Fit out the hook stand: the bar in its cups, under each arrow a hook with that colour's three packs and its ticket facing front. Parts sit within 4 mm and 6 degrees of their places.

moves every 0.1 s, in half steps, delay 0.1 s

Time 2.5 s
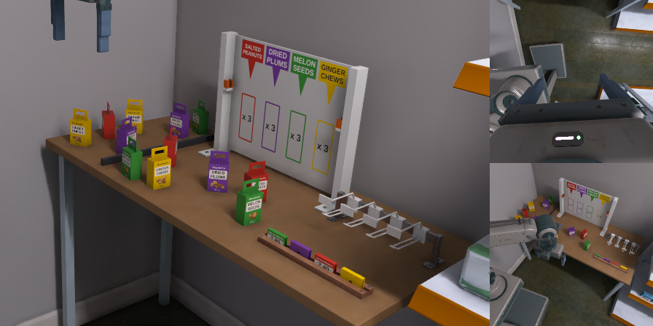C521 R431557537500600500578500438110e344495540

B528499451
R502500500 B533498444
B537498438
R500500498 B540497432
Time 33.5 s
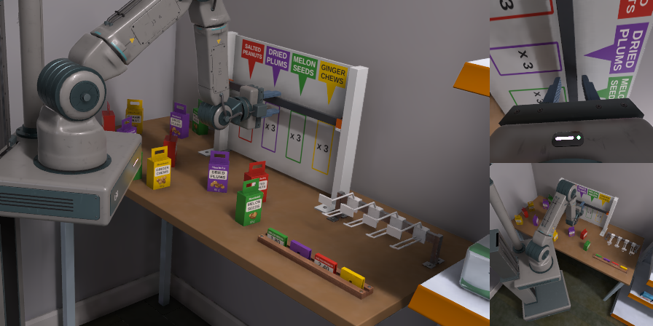C521 R534616683572500569499400501041e475532626

R505472436506502524500
R515466426506504530500
R521464424506504532500
R519464424508504534500
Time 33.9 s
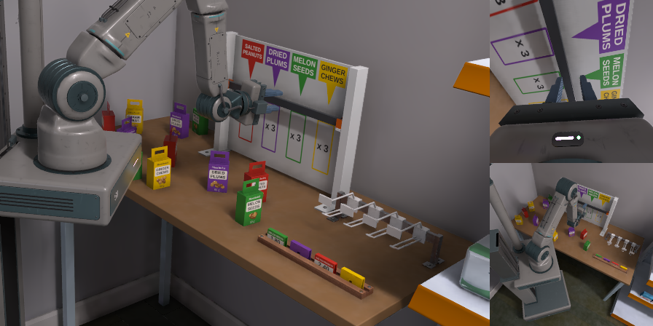C521 R535610668573511568518402496034e471518611

R519466428508504532500
R517470436506504528500
R511478454504502520500
R508486472502502512500
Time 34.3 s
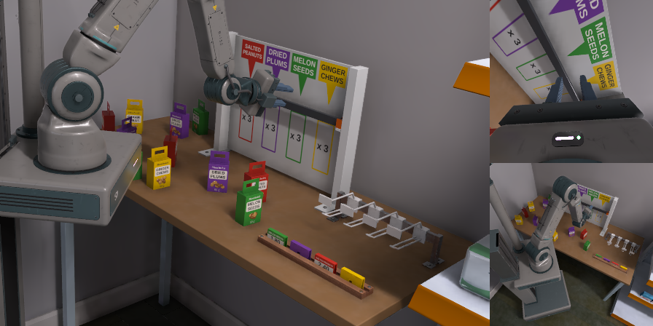C521 R538604655571522566537408491034e465510600

R504494488500500506500
hold
hold
hold
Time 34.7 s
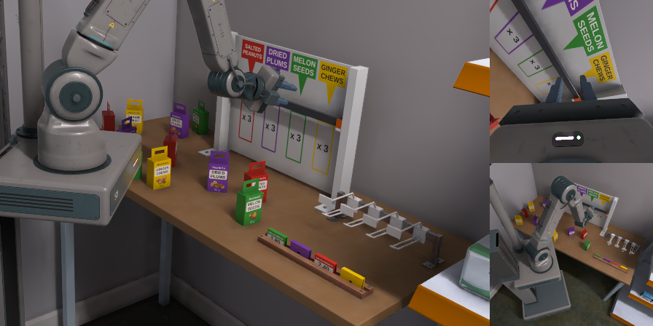C521 R539602651570526566542410490034e463508596

hold
hold
R500498502
hold
hold
R500500500
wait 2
R506504496500502502500
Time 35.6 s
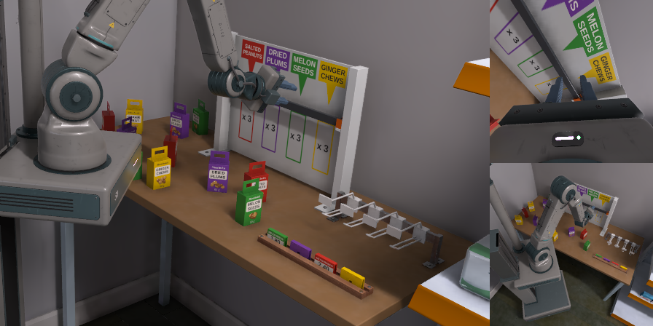C521 R539602651570525566542410490034e463508596

R518514490498506506500
R536526480496512512500
R554538467492520518500e526512490
R567550453492526524500e534516484
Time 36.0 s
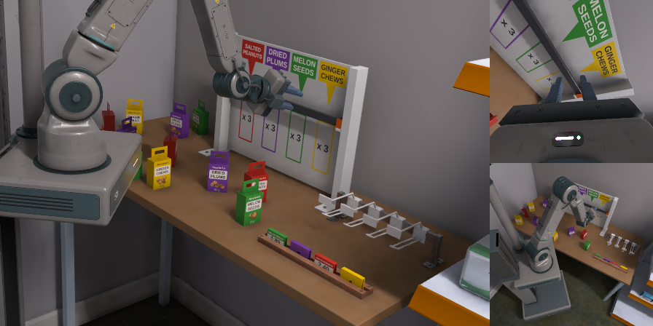C521 R546607647573533559548413488034e466510596

R575560439492530530500e538522484
R577570429492534536500e540526482
R573574421495538542500e544528477
R565576413499540546500e548532471
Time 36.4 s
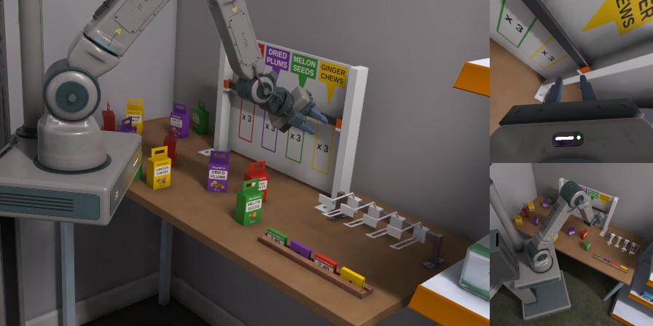C521 R563621632574555539565428478034e475515591

R555576413503542548500e548534467
R543572415507542550500e546536465
R529566426511538550500e544536461
R517556432513536550500e540536460
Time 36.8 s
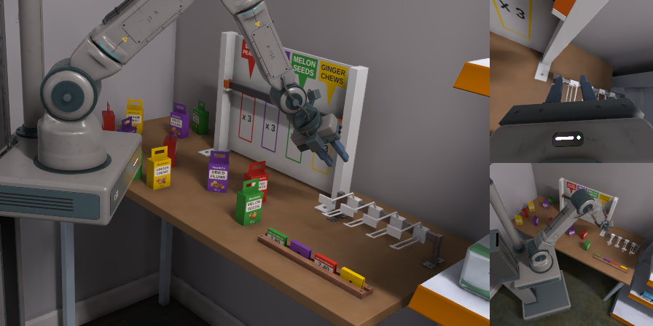C521 R572635616561576523576452456034e483521586

R509546442515532546500e534536460
R503536456517528542500e528534462
R500526466516524536500
R498518474514518530500
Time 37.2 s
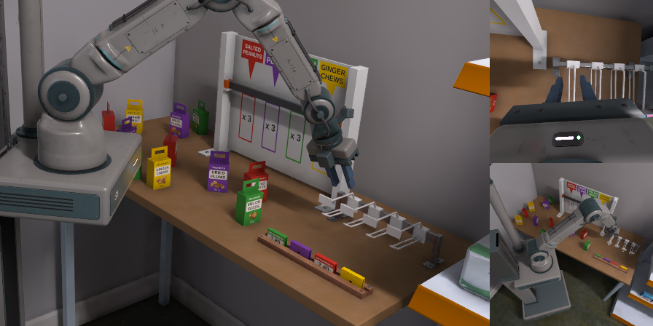C521 R574645604536591522573487433034e492530575

R496512482512512522500
R498506488508508514500
hold
R500500498500502502500
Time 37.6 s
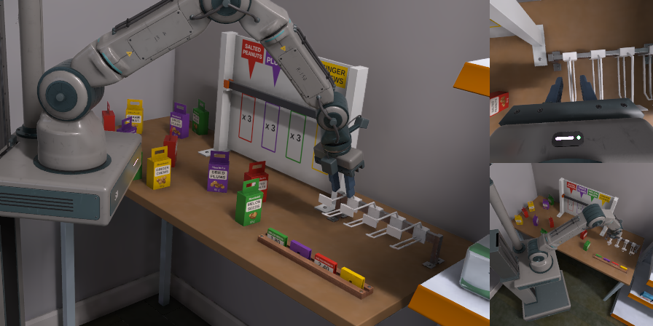C521 R573646601527593526570499428034e494533571

hold
R500500500
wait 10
R500500498
hold
hold
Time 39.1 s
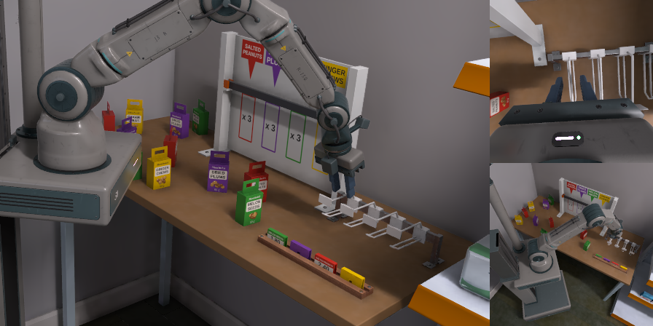C521 R573646601527593525569499428034e494533571

hold
R502510504
R506522508
R512542512502500500500
R516556516502500498500
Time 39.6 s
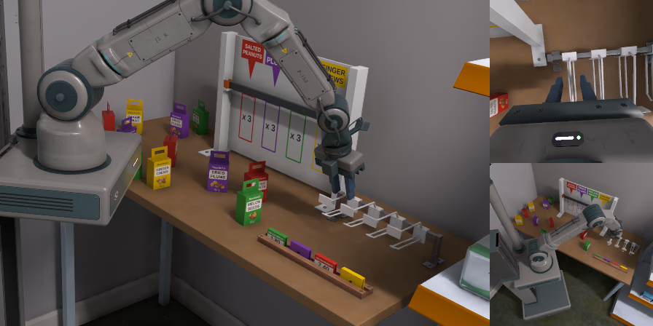C521 R574650602527593525569499428034e496537572

R516556516
R514546516
R510532510
R508522506
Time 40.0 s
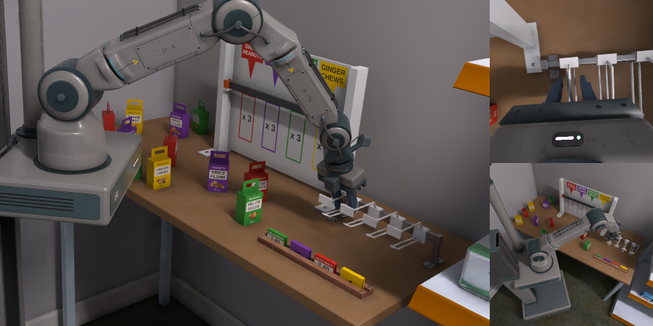C521 R577661606528592526569500428034e501545573

R504512502
hold
hold
R500500500500500500467
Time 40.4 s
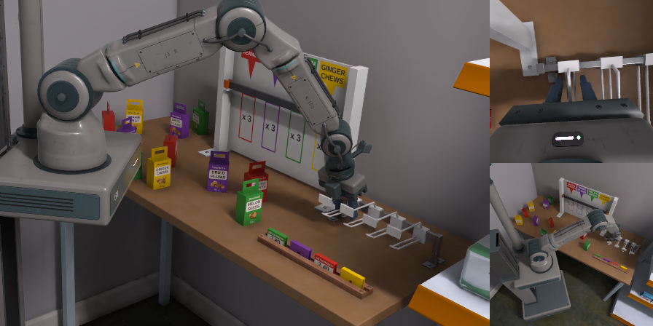C521 R578663606528592526569499428034e502547574

R500500500
hold
hold
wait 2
R498486500
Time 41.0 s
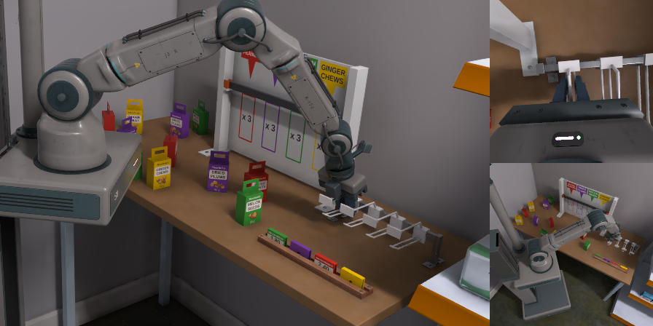C521 R578663606528592526569499428017e502547574

R498470500
R496454502
R490450510
R472454532
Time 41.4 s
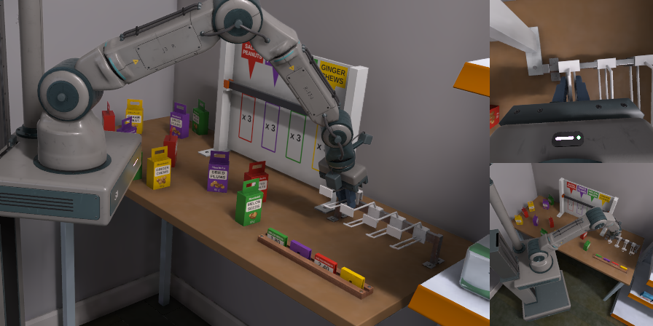C521 R577656606528592526569499428017e500543574

R455460553
R441462567
R435458573
R433458575
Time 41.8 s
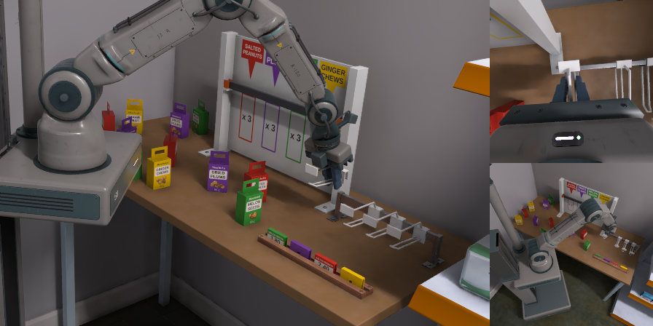C521 R567647618528592526569499428017e494533580

R433458575
R433458575
R435458575
R435458575
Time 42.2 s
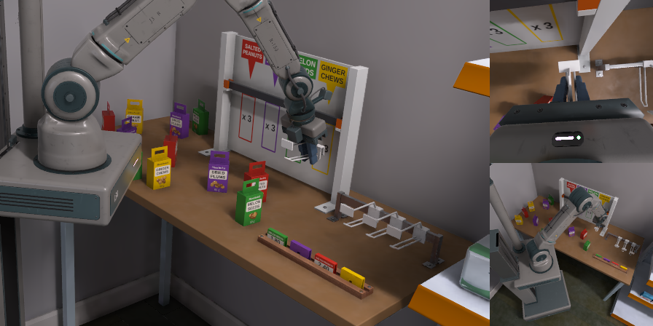C521 R553638635528592526569499428017e483522591

R433458575
R433458575
R435458577
R435458577
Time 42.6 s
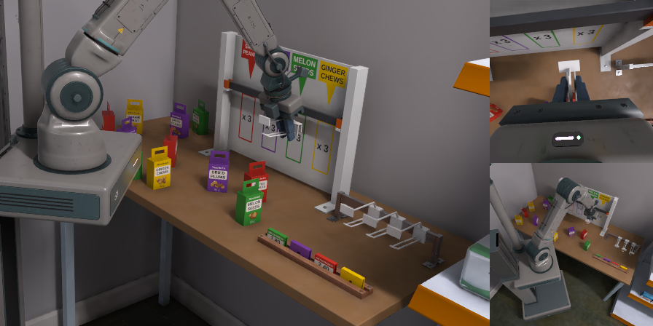C521 R539629651528592526569499428017e471514601

R435458575
R433458575
R435460577
R437466581
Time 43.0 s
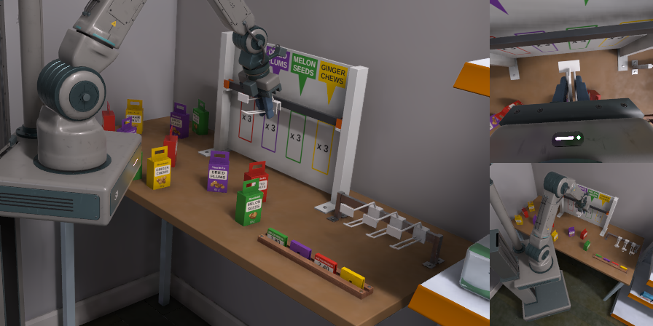C521 R523619670528592526569499428017e454509612

R441470585
R445478589
R449486593
R455494593
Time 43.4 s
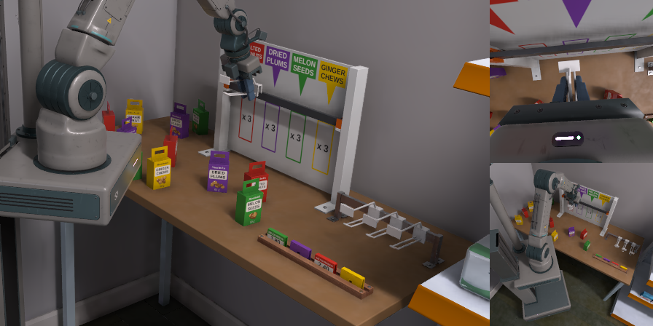C521 R512615686528593526569499428017e447509618

R463498586
R473500564
R482500540
R492500518
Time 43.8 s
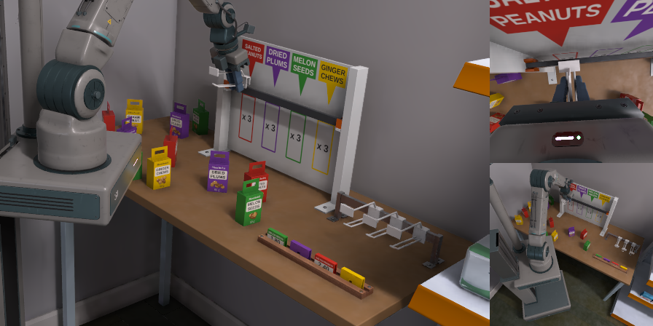C521 R505614702528593526569499428017e443513628

R498500506
hold
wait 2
R506502502
R508506506500498502500
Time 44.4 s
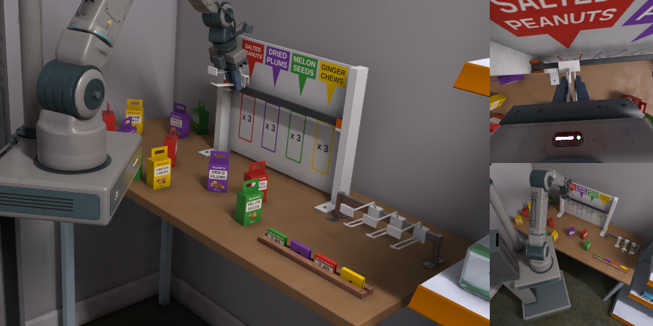C521 R504614704528593526569499428017e443514629

R506512506
R504518502
R500522500
R500522500
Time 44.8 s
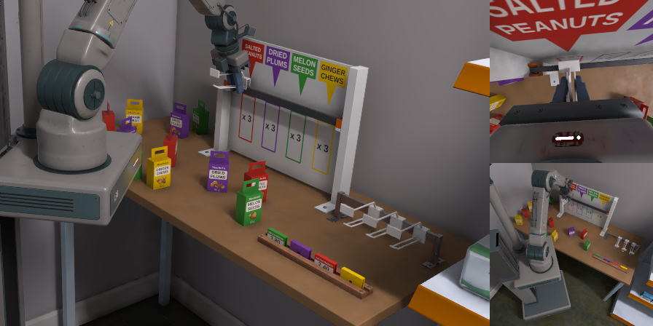C521 R506617705527593526570500428017e445516631

R500520500
R500518498
R500512498
hold
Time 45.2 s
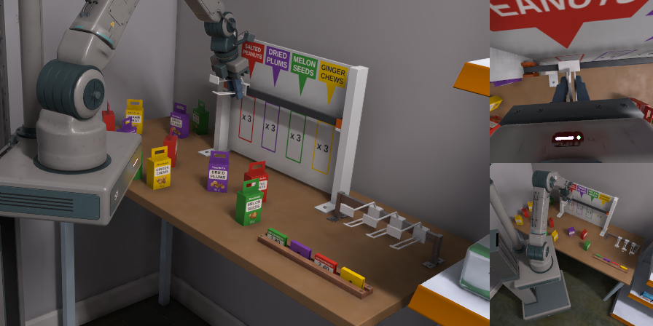C521 R505621705527593526570500428017e445517632

hold
hold
R500500500500500500517
hold
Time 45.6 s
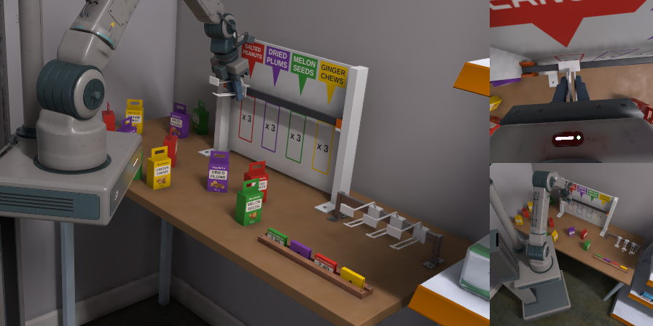C521 R505622705527593526570500428017e446517632

hold
hold
hold
hold
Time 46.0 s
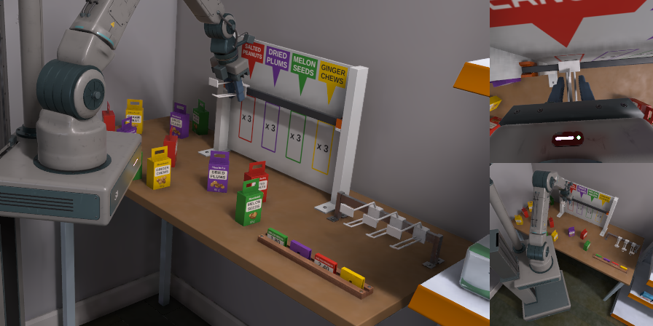C521 R505622705527593526570500428034e446517632

hold
hold
R496486496
R492470492
R484444484e472470474
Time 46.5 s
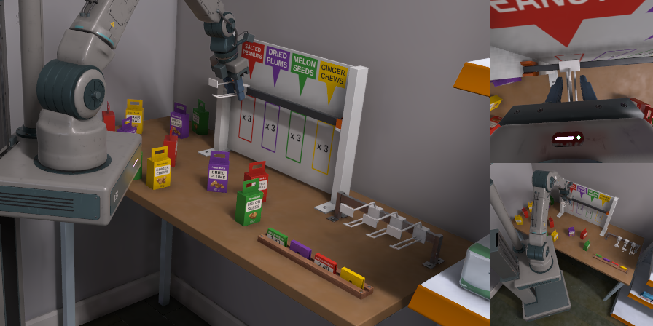C521 R505620705527593526570500428034e445517632

R482426476
R488430470
R508448464
R537476454
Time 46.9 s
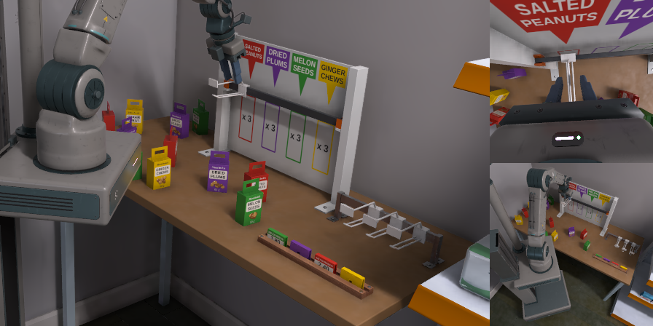C521 R503605698527593526570500428034e439508622

R561498441
R573514429
R571524423
R565530419
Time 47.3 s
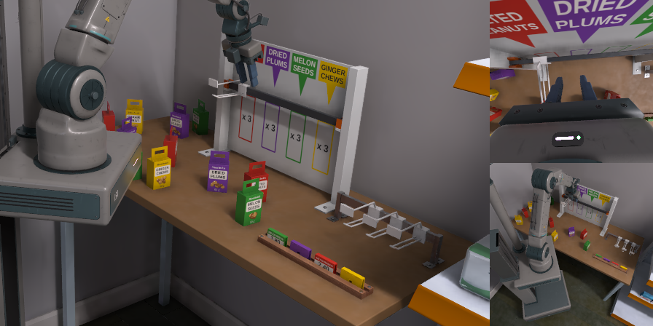C521 R517607684527593526570500429034e447507616

R561534417
R561536415
R561536415
R559536415
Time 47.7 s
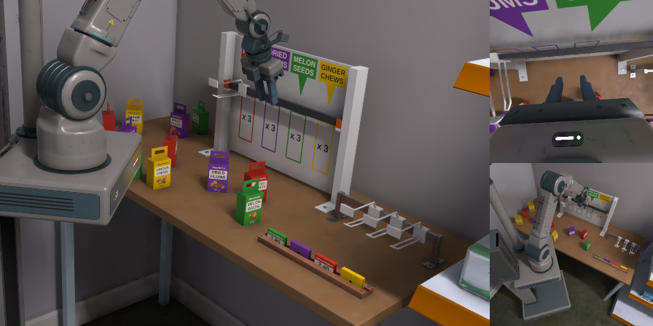C521 R530615666527593526570500429034e457509609

R559534417500502500500
R559534417
R561536415
R561536415
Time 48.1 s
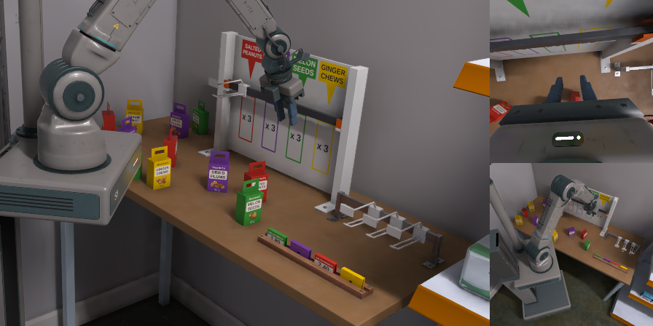C521 R541621650527593526570500428034e465511603

R559536415
R559534417e548526461
R559534417
R561536417
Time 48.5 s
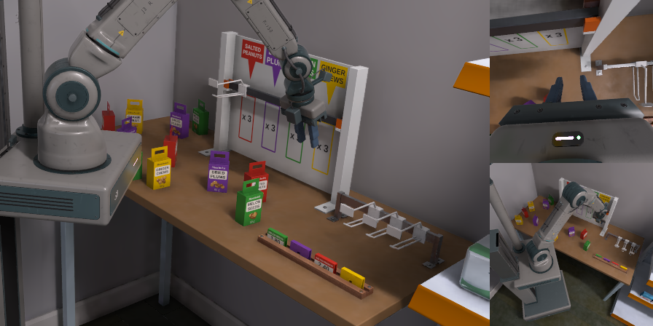C521 R556630630527593526570500428034e478518592

R561536415
R559536417
R559534417
R559536417
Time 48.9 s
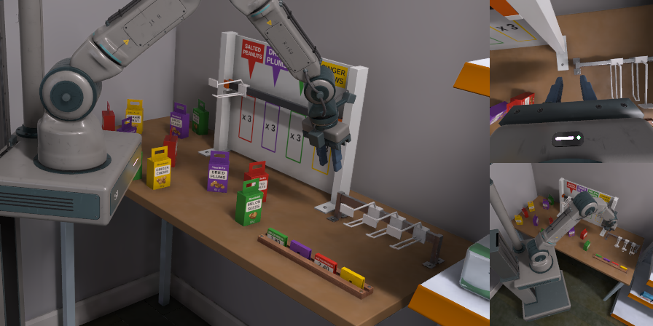C521 R567637614527593526570500428034e486524584

R559536417
R557534421500500500500
R553530429
R539522448
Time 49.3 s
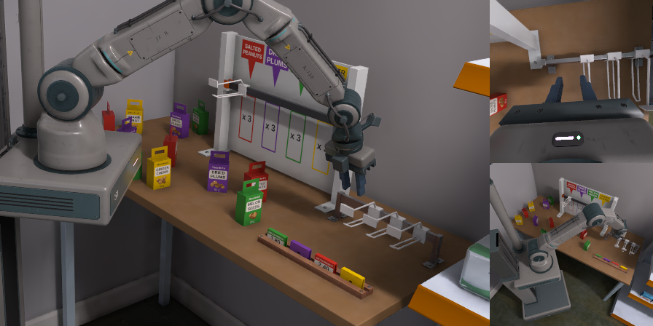C521 R580644597526593526570501428034e495534573

R524514466
R510506486
R502502496
hold
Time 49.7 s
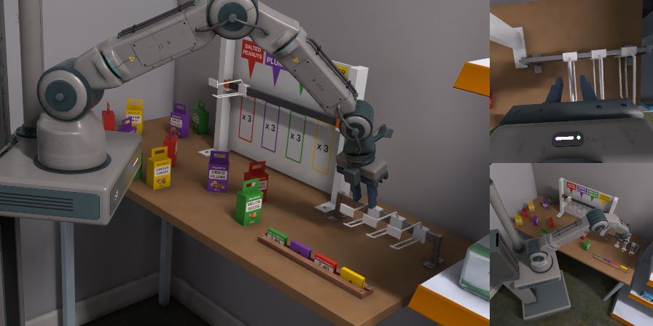C521 R584647590526593526570501428034e498540569

hold
hold
R502510504
R506522506
R512540510498500500500
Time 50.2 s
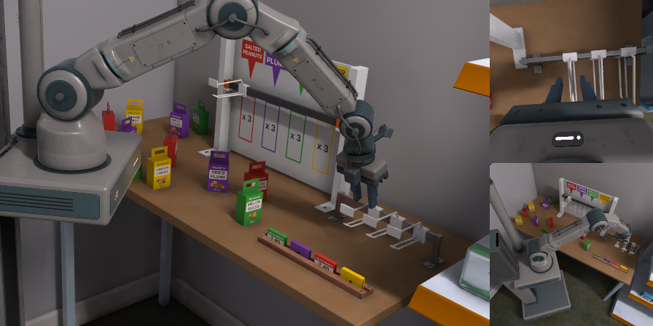C521 R584647590527593526570500428034e499541569

R516552514498500498500
R516554516
R512544512
R508532508
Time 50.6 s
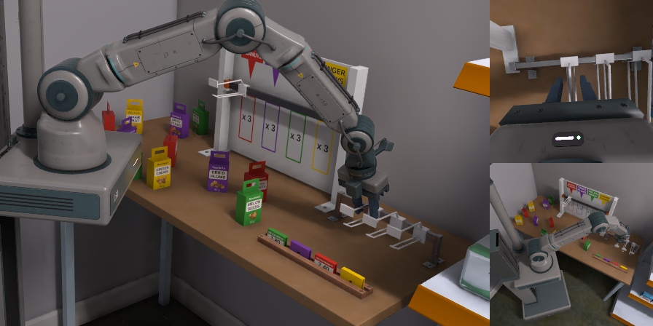C521 R587657593527593526570499428034e503548571

R506522506
R504510504
hold
hold
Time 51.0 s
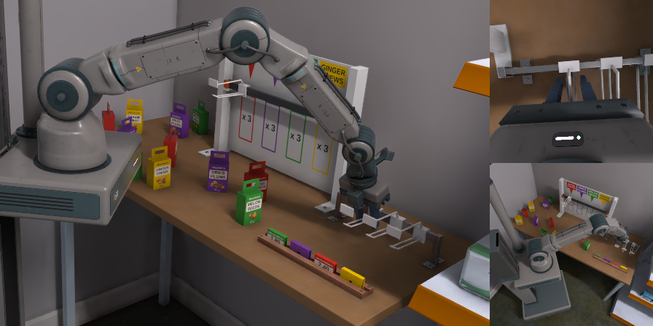C521 R589662595527593526570499428034e505553572

R500500500500502500467
hold
hold
hold
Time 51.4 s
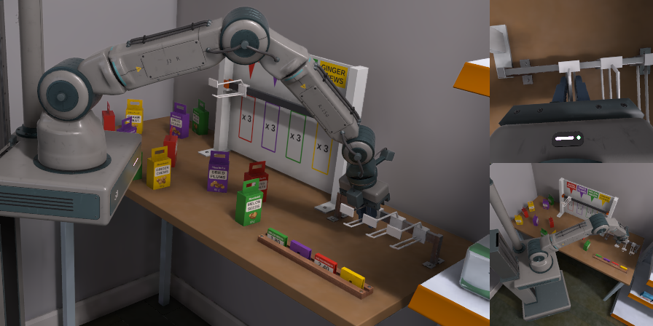C521 R589662595527593525569499428017e505553572

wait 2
R500486500
R498470500
R496454504
R490448512
